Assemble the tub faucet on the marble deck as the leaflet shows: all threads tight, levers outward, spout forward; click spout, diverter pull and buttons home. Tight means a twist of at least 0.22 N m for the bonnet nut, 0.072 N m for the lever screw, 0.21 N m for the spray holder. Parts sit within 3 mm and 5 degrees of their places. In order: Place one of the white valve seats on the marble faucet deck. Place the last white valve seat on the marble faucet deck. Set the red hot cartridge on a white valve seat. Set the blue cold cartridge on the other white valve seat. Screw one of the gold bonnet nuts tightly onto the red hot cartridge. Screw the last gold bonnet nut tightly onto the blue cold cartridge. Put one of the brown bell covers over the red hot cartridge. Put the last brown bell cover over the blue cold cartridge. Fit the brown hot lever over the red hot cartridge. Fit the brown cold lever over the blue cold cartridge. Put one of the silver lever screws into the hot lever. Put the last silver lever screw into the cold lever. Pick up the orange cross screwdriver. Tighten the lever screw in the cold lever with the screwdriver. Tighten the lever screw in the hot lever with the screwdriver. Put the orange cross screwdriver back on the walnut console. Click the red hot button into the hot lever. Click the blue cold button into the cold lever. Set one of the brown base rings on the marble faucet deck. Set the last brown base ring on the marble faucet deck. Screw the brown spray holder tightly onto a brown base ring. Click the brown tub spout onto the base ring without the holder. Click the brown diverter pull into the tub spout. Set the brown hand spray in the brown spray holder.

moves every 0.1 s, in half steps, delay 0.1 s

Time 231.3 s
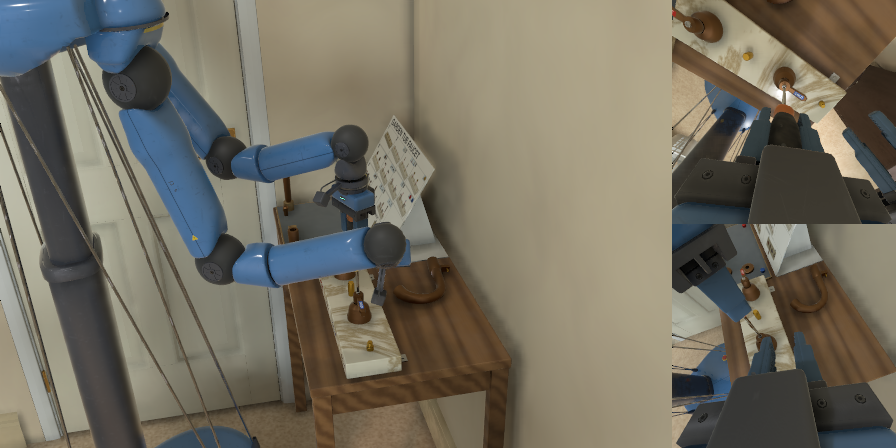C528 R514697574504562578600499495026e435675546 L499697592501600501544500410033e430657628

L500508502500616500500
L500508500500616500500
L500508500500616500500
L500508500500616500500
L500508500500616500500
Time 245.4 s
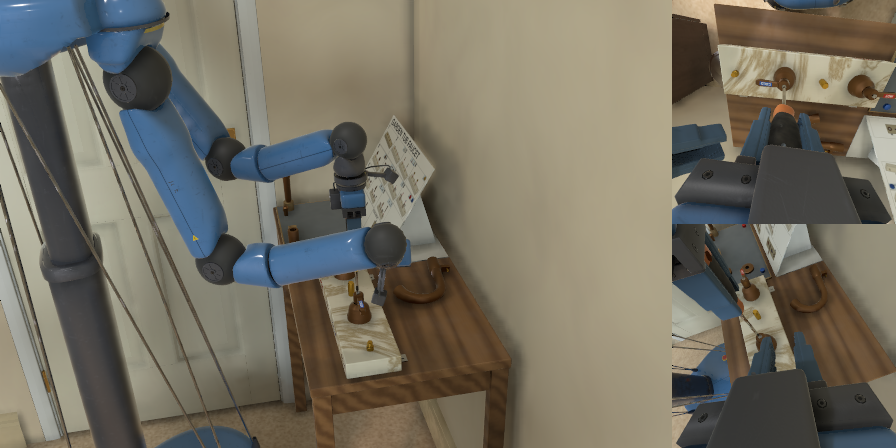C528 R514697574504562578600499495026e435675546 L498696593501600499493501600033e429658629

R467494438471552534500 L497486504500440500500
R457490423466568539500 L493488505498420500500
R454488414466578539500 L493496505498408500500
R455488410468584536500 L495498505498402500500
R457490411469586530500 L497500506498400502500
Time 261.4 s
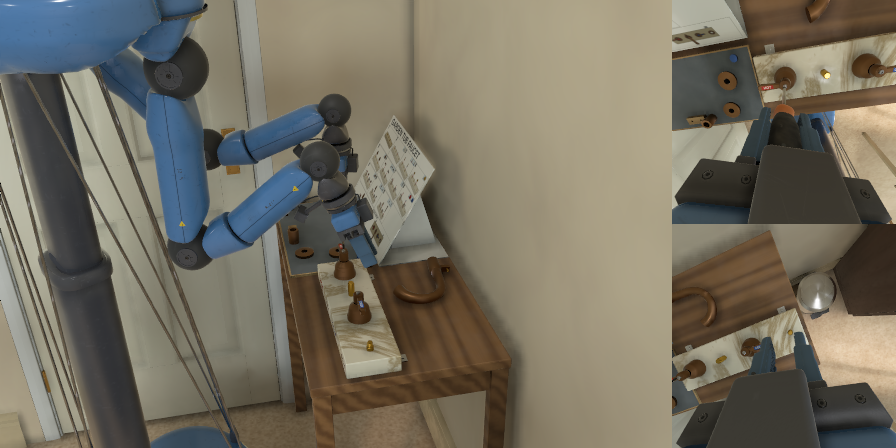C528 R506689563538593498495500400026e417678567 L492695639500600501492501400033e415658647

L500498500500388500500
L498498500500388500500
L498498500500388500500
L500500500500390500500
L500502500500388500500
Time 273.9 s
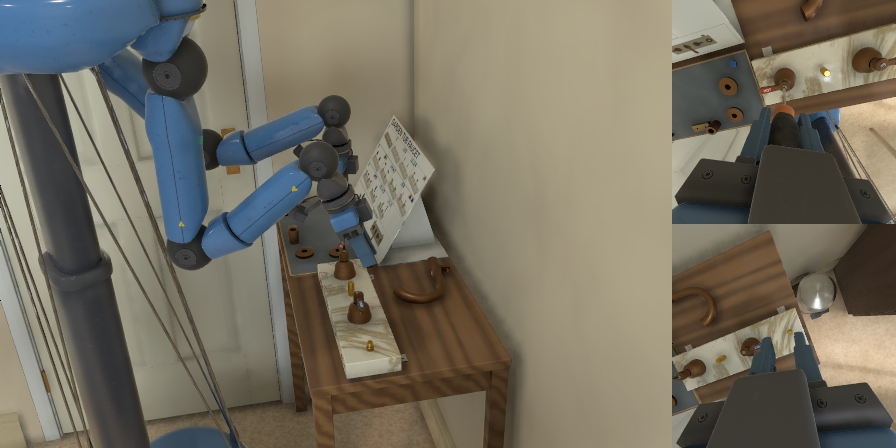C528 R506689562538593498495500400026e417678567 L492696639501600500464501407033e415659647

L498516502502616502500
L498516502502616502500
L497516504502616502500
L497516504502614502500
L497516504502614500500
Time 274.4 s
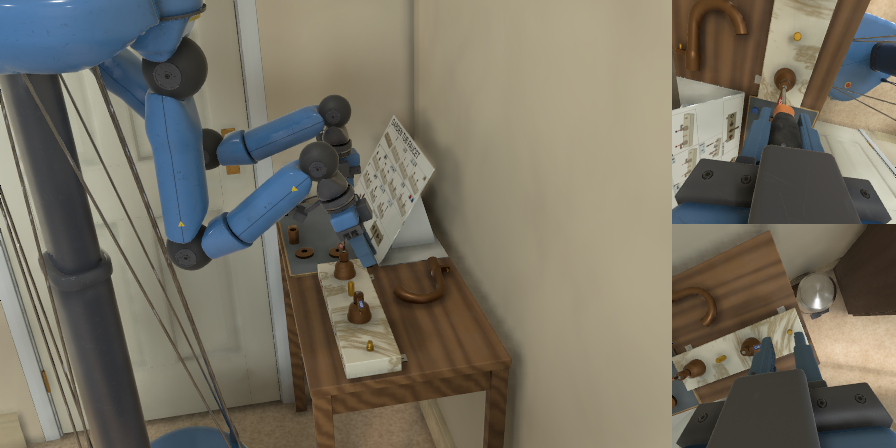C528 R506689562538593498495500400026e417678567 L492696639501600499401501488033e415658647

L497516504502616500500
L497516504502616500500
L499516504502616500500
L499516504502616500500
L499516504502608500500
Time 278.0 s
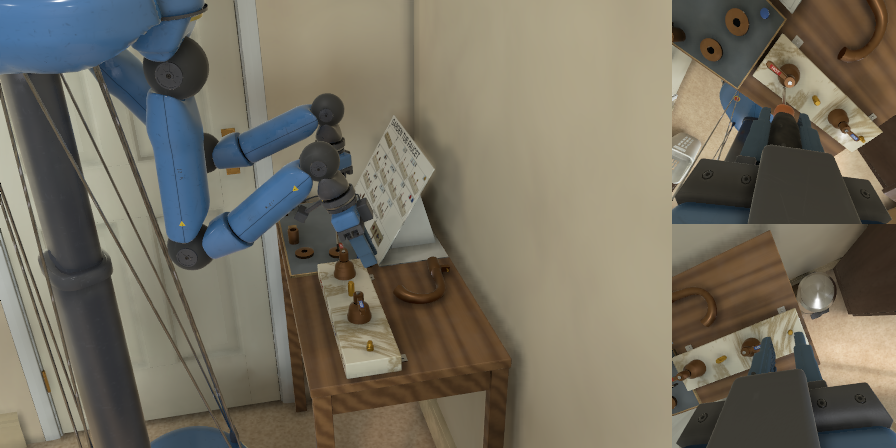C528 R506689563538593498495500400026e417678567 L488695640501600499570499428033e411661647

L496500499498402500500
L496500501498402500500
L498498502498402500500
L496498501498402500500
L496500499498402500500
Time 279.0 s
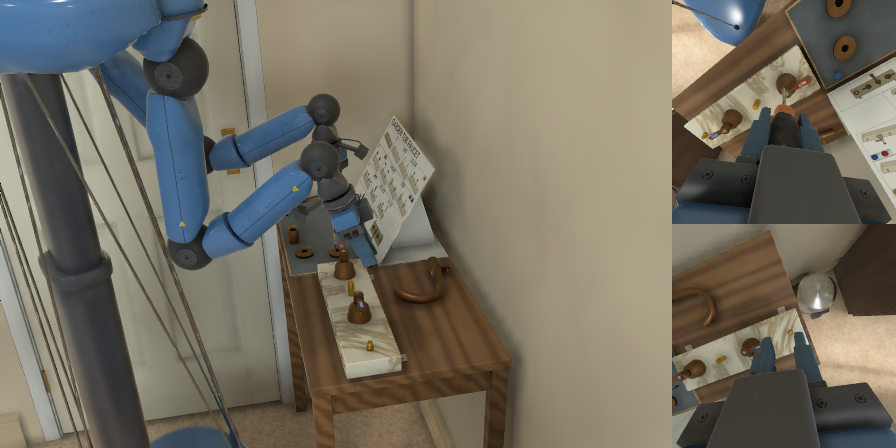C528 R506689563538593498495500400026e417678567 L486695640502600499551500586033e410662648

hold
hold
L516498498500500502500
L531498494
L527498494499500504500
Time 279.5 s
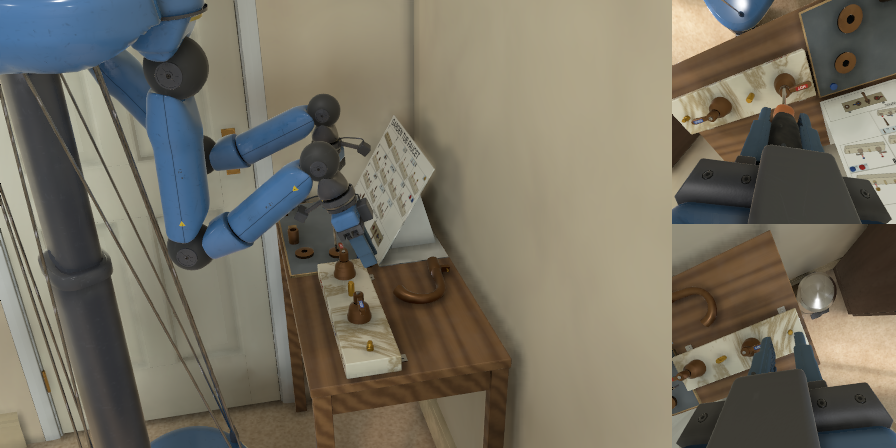C528 R506689563538593498495500400026e417678567 L487695640502600499536500593033e411662647

L515502496
L506504499502500502500
L502506500
L500506500
L498506500500508500500
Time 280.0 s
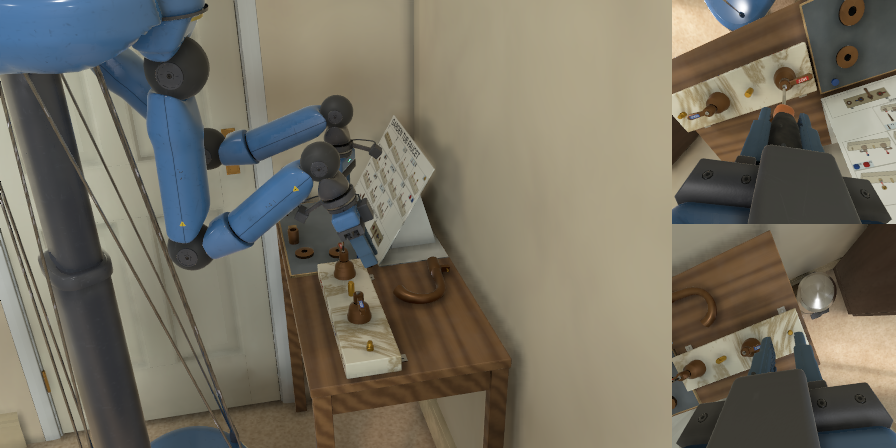C528 R506689563538593498495500400026e417678567 L492696639499600500536500593033e415658647

L498504500500550500500
L500504500500594502500
L500504502500612502500
L500504502500616502500
L500506502500618500500
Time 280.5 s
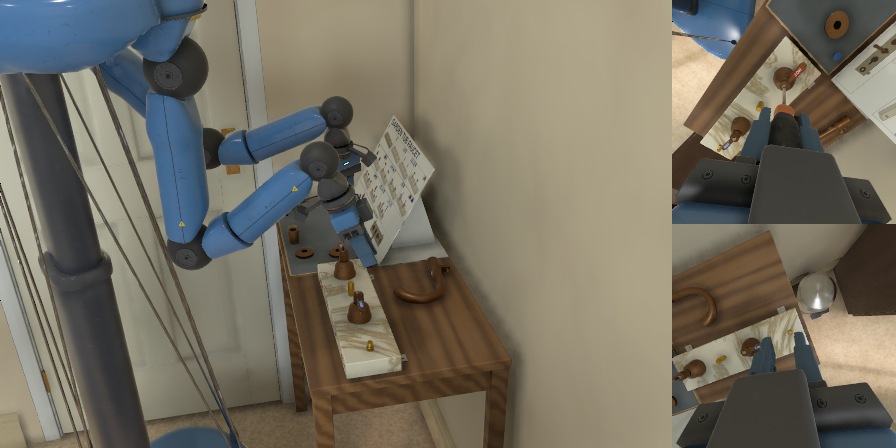C528 R506689563538593498495500400026e417678567 L492697639499600501582500557033e415658647

L498504500500618500500
L498504500500618500500
L500504500500618500500
L500504500500616500500
L498504500500616500500
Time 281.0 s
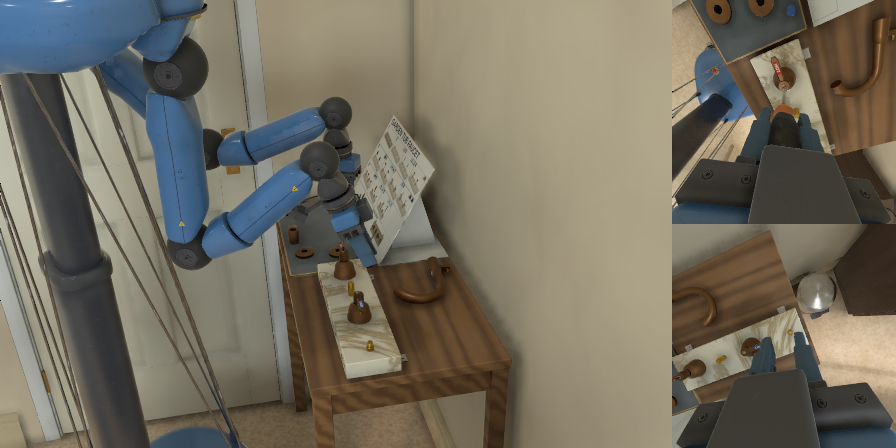C528 R506689563538593498495500400026e417678567 L492697639500600501587500451033e415658647

L498504502500618500500
L500504502500618500500
L500504502500616500500
L500504502500616500500
L500504502500618500500
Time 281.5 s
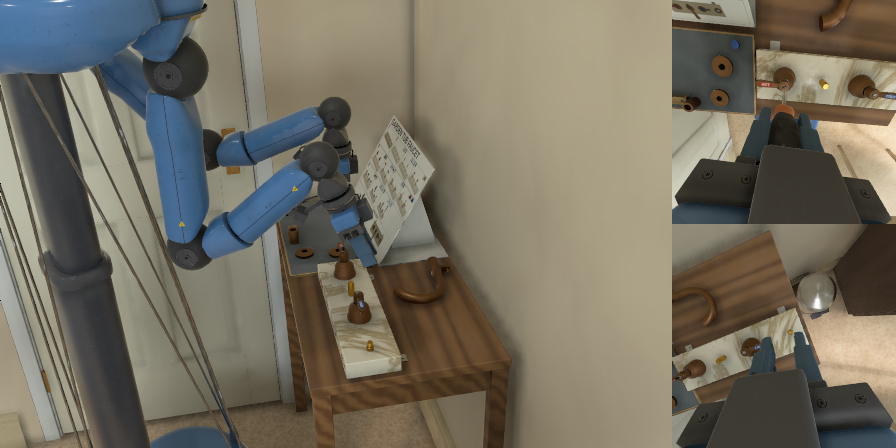C528 R506689563538593498495500400026e417678567 L491697639501600500495500400033e414659647

L500504500500618500500
L502504500500618500500
L502504500500618500500
L500504500500618498500
L500504498500618498500
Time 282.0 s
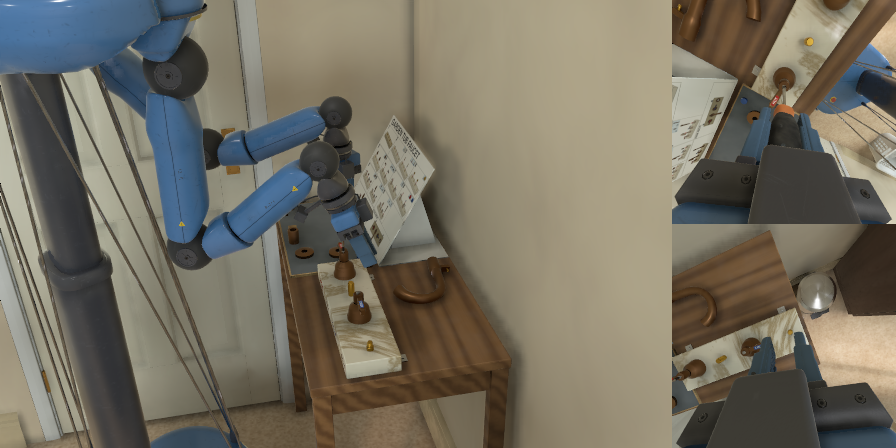C528 R506689563538593498495500400026e417678567 L492697639500600499408500460033e415658647

L500504498500620500500
L500504498498620500500
L498504500498618500500
L498504500498618500500
L500504500498620500500
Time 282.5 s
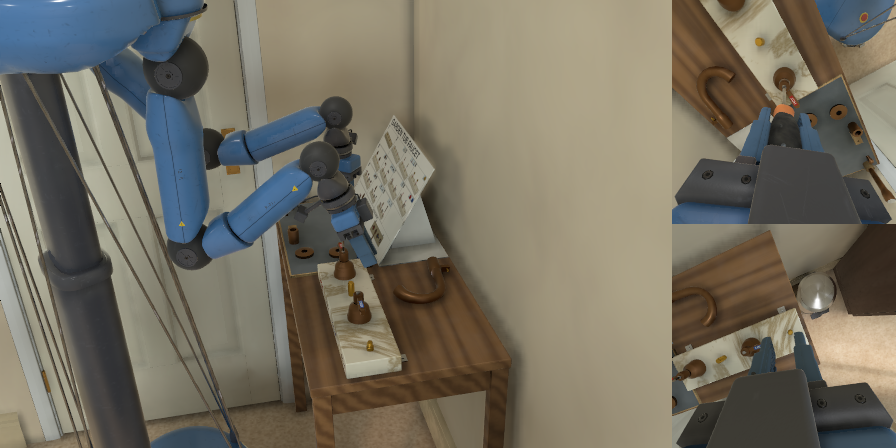C528 R506689563538593498495500400026e417678567 L492697639500600500423500564033e415658647

L500504500500612500500
L500504498500570500500
L500504500500526500500
hold
hold
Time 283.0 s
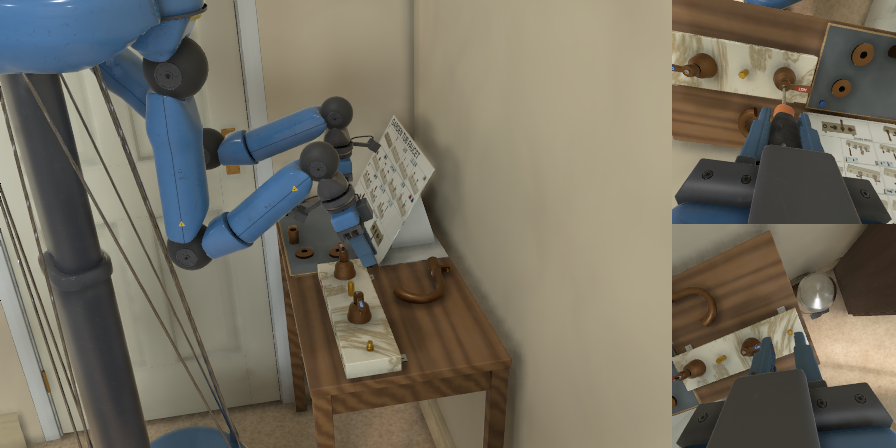C528 R506689563538593498495500400026e417678567 L492697639499600500487500599033e415658647

L498498500500496500500
L498492500500484500500
L500490500500446500500
L500492500500408500500
L498496500500392500500
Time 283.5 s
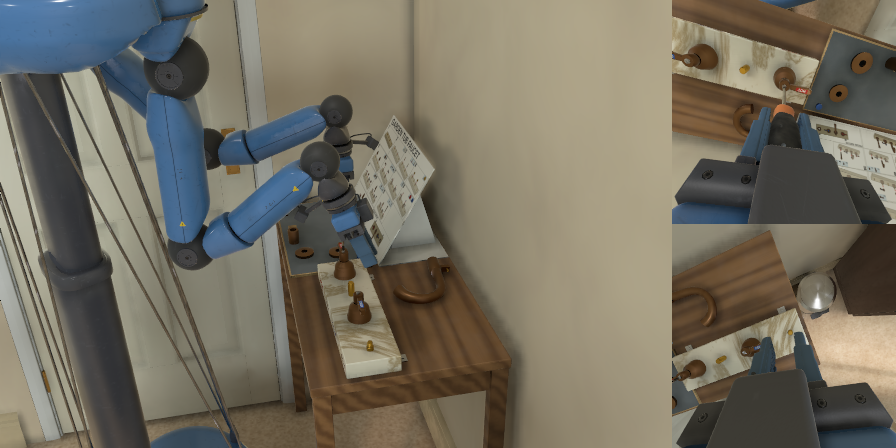C528 R506689563538593498495500400026e417678567 L492696639499600500469500595033e415658647

L498498500500390500500
L500500500500388500500
L500500500500388500500
L500500500500388500500
L500498500500388500500
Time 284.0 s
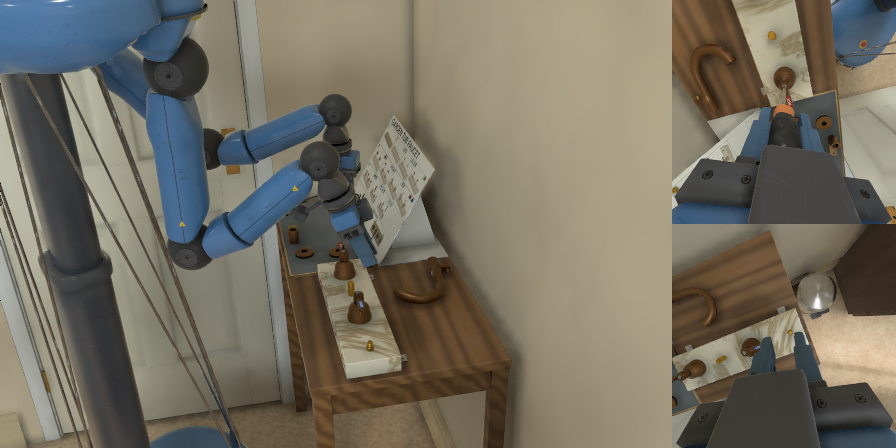C528 R506689563538593498495500400026e417678567 L492696639500600499402500520033e415658647

L500498500500390500500
L498498498500390500500
L498500498500388500500
L500500500500388500500
L500500502500388500500
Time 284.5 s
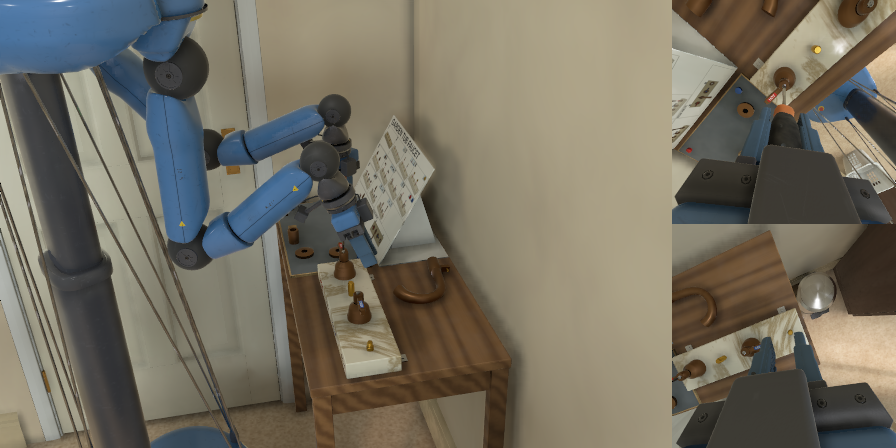C528 R506689563538593498495500400026e417678567 L492696639501600500435501424033e415659647

L500498500500388500500
L500498500500390500500
L500498500500390500500
L500498500500388500500
L500500500500388500500
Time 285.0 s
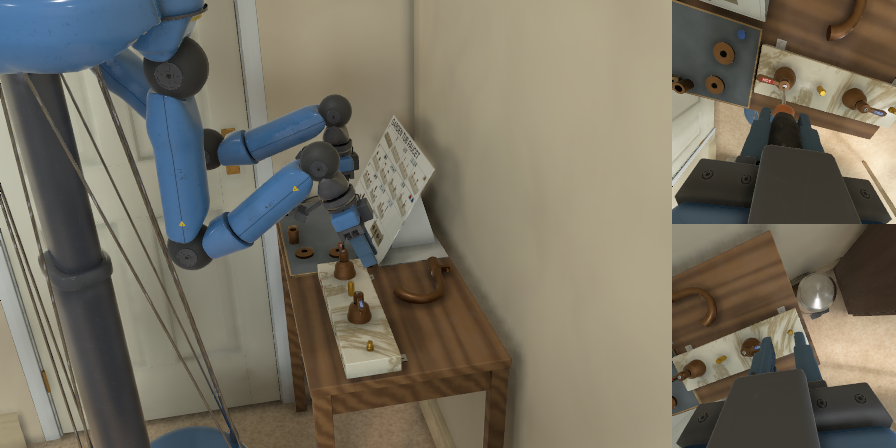C528 R506689563538593498495500400026e417678567 L492696639500600501535501406033e415658647

L498500500500388500500
L498498500500388500500
L500500500500388500500
L500504500500396500500
L500508500500436500500
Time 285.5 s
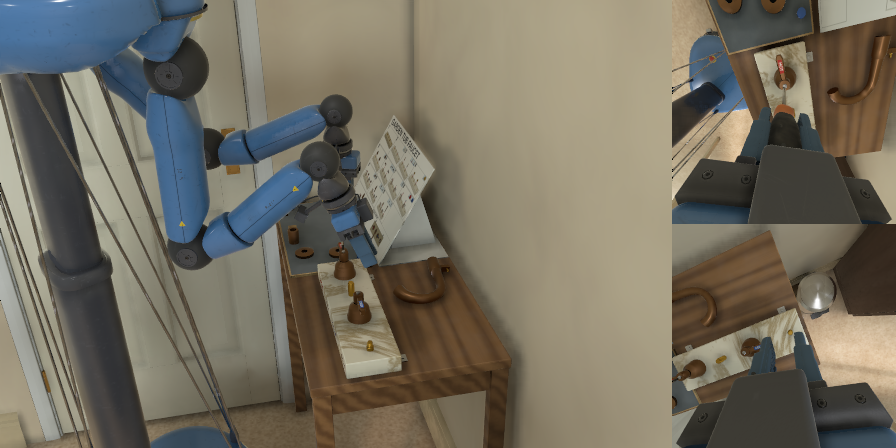C528 R506689563538593498495500400026e417678567 L492696639499600501599501486033e415658647

L500510500500486500500
L498508500500544500500
L498506500500588500500
L498506500500608500500
L498506500500614500500
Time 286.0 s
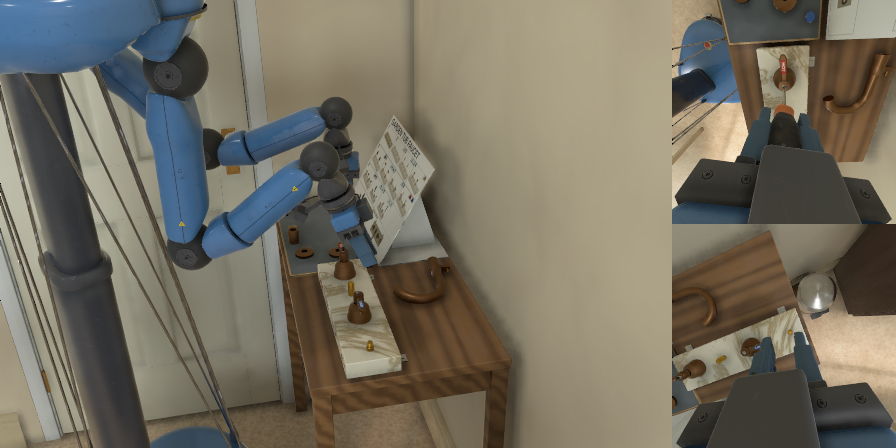C528 R506689563538593498495500400026e417678567 L492697639500600501598500482033e415658647

L500506500500614502500
L500506500500614502500
L498506502500616500500
L498506502500616500500
L498506500500616500500
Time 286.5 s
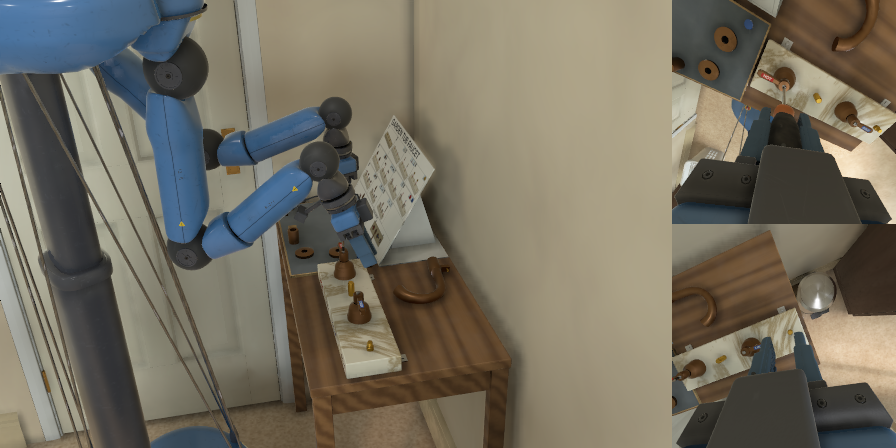C528 R506689563538593498495500400026e417678567 L492697639501600500535500406033e415659647

L498506500502616500500
L498506500502620500500
L498506500502620502500
L498504502502620502500
L498504502500620500500
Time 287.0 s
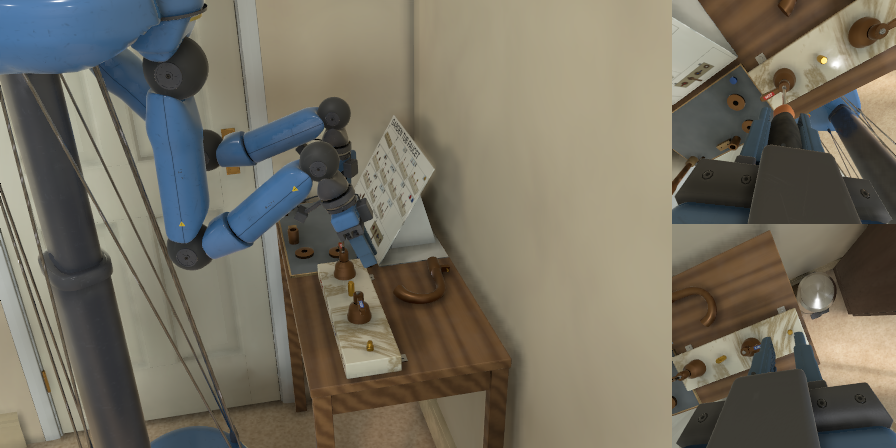C528 R506689563538593498495500400026e417678567 L492697639501600500438500422034e414659647

L500504502500618500500
L500504500502610500500
L500504500502574500500
hold
L500504498500518500500
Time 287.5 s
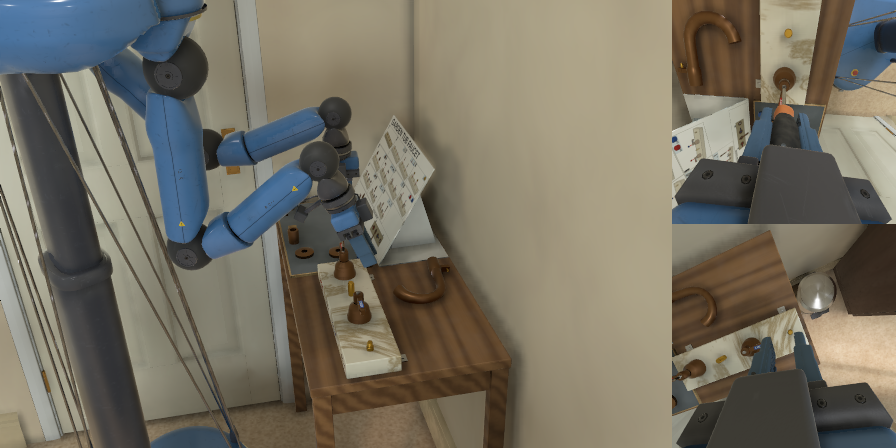C528 R506689563538593498495500400026e417678567 L491697639500600499400500497030e414659647

hold
R501502506500494502500
R502508539505468507500 L498502500500510500500
R505516574508438513500 L498498498500506500500
R506520596512418514500 L498492500500508498500
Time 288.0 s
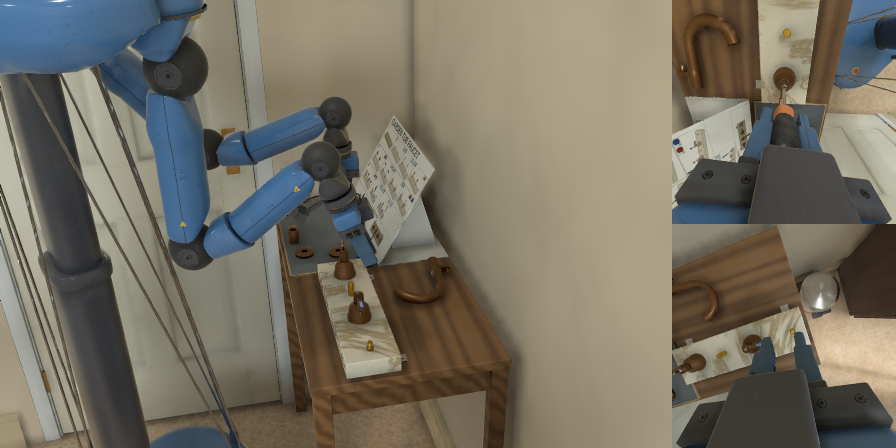C528 R506690566536593503506501400026e418678567 L491697639500600499400500497030e414659647

R504518608519408509500 L500486500497510495500
R502512611526406504500 L516478500479510491500
R500506611529406498500 L536468499458508484500
R502500611534408489500 L557454496439508475500
R502494609541410484500 L570442494430506467500
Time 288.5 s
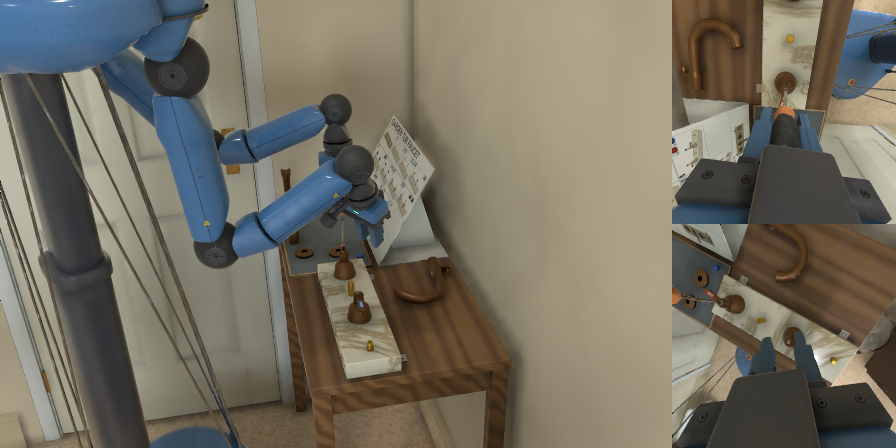C528 R508695596510591541578518440026e431678567 L493697641502599487400501493031e415659651

R502488607546414478500 L566436504442500469500
R503484604548420475500 L558440505456498471500
R505486590546434474500 L522488503476500486500
R504486569537452479500 L508496503491500495500
R502492541522474487500 L500498502
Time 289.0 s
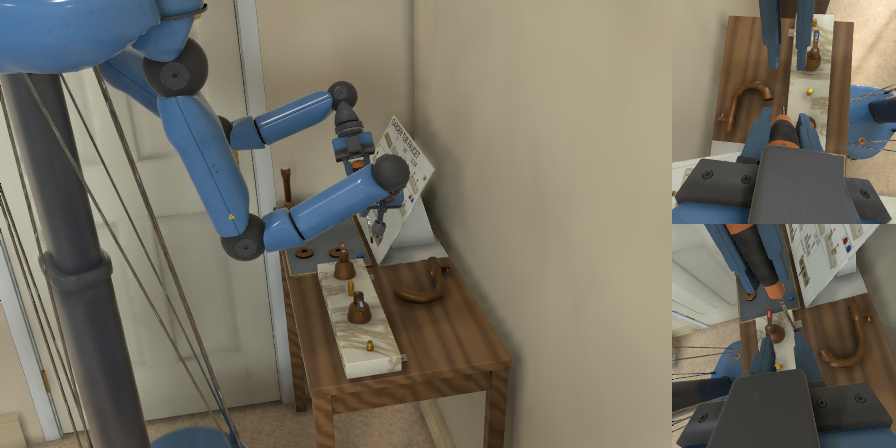C528 R509692624482568571598507518026e444676570 L506688640517582445401514491032e418655661

hold
hold
hold
hold
hold
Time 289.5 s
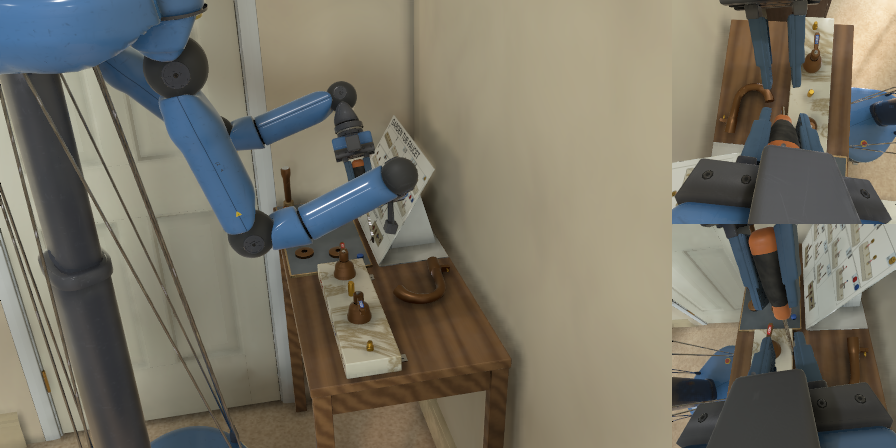C528 R509691629477562575595499530026e447675571 L506687640518581444402515490032e418656662

R502500500 L502500500
R502500500
L500498500
hold
hold
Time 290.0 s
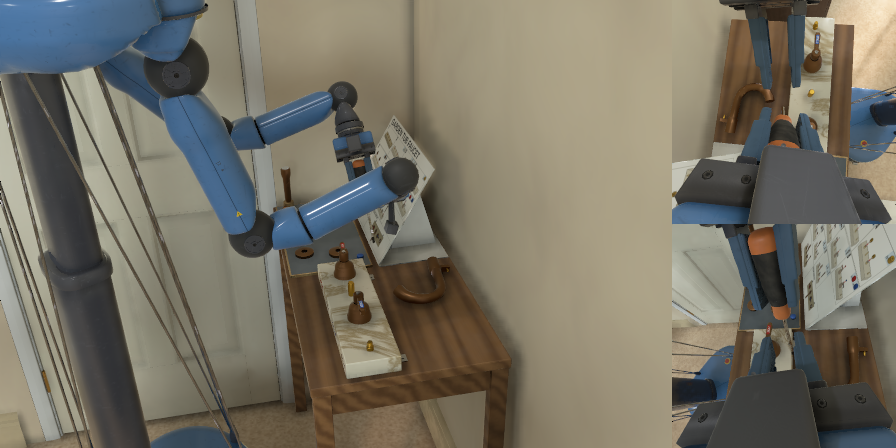C528 R510691629477562575595499530026e447675571 L506688640518581444402515490032e418655662

hold
R496514516
R489528533502500502500
R487530536
R489524531
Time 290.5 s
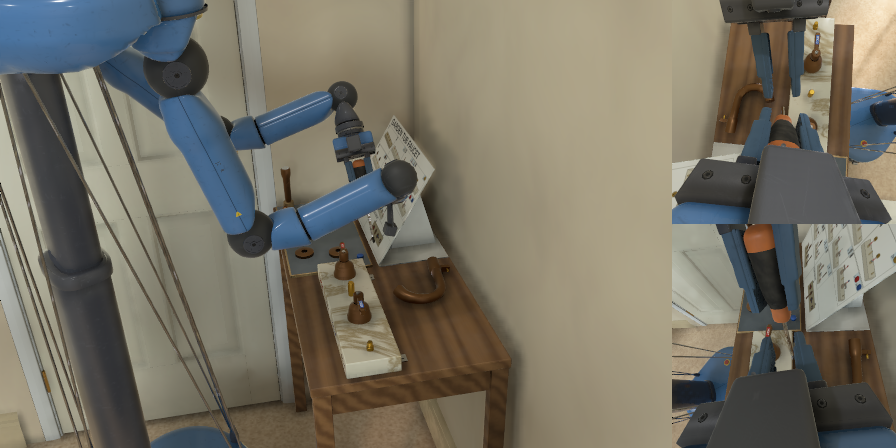C528 R509694632477562575595499530026e446675572 L506688640518581444402515490032e418655662

R493514517
hold
hold
R500498498500502500474
hold
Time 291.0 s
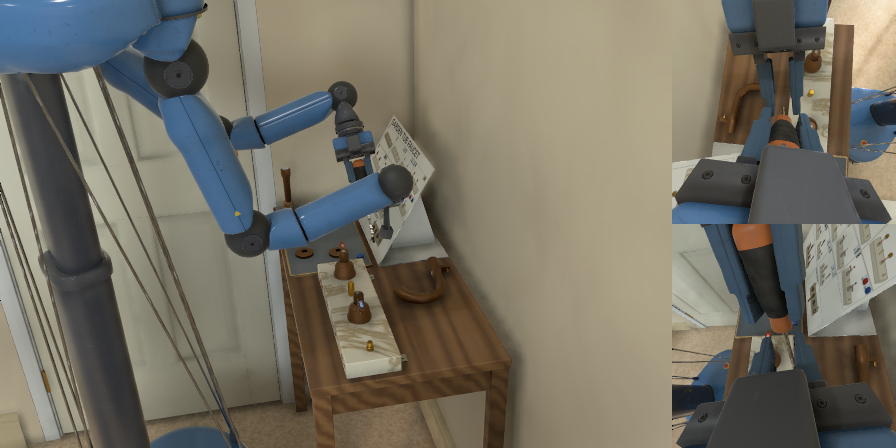C528 R507698637477562575595499530026e445676572 L506688640518581444402515490032e418655662

hold
hold
hold
hold
hold
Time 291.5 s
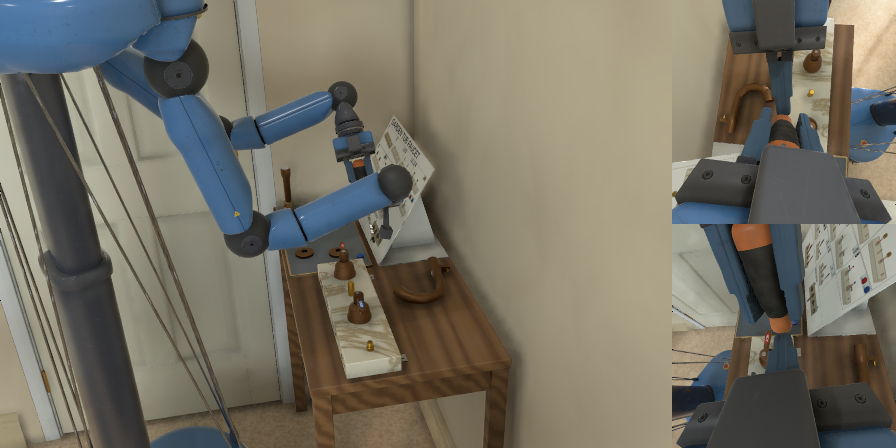C528 R508697637477562576596500529000e445676572 L506688640518581444402515490032e418655662

hold
hold
hold
R498498502
hold
hold
hold
R500498500500500500520
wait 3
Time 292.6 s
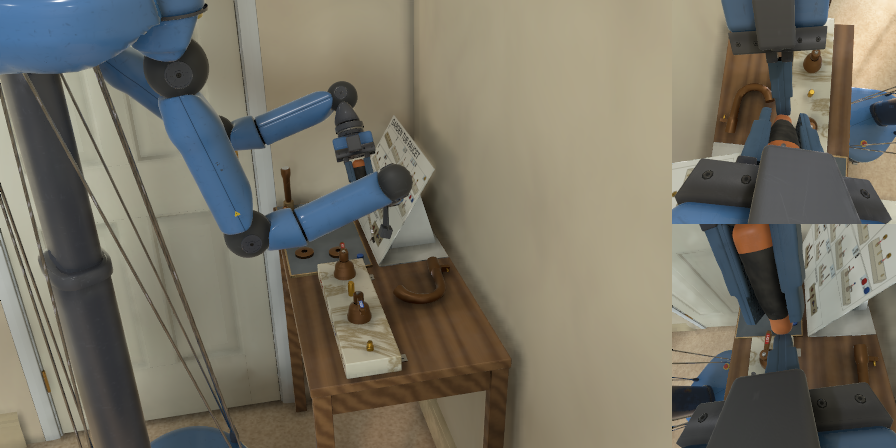C528 R507697637477562576596500529000e445676572 L506688640518581444402515490032e418655662

hold
hold
R497504504508498501500
R496510512522498503500
R495516518531498507500
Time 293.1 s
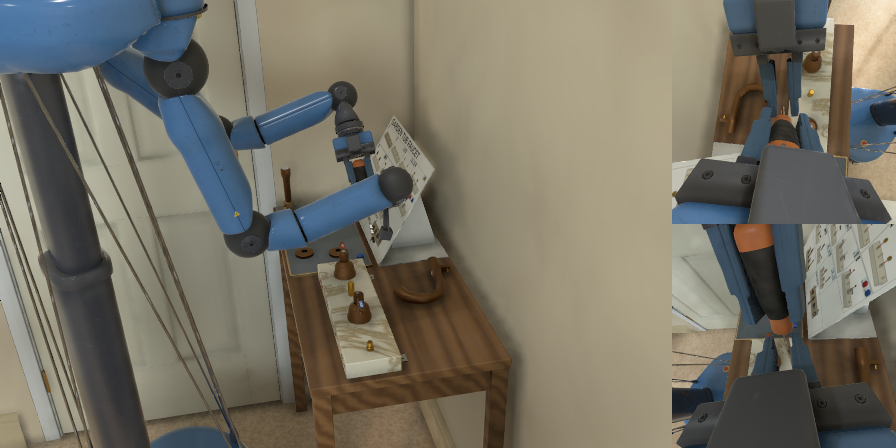C528 R507698638476558578595499530020e445676572 L506688640518581444402515490032e418655662

R495516519535498507500
R498512514527498506500
R499504506
hold
hold
